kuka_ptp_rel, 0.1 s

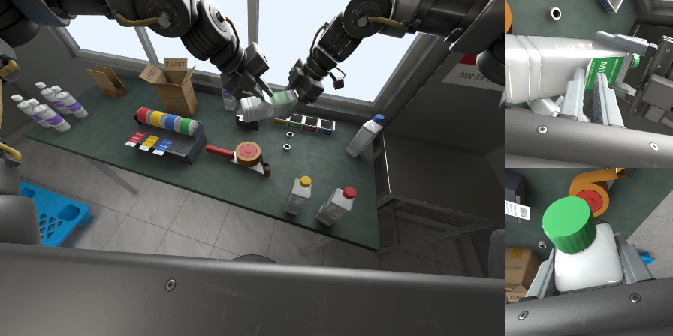R joints 109 22 -101 86 -60 27 57, 589 -68 1085, 2 45 -89, -96 -25 -14, 53. L joints 116 23 -104 104 -42 8 12, 566 -4 1141, 26 -59 -76, 11 -77 63, 12. Torso joints 743. Base. Camera 122 4 1426, 56 4 -83, 6 -100 0

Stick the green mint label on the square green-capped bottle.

R: GRIP(43.3)
L: PTP_REL {A1 -0.21, A2 1.12, A3 0.13, A4 0.84, A5 0.28, A6 -0.20, A7 -0.27}
L: GRIP(12.3)
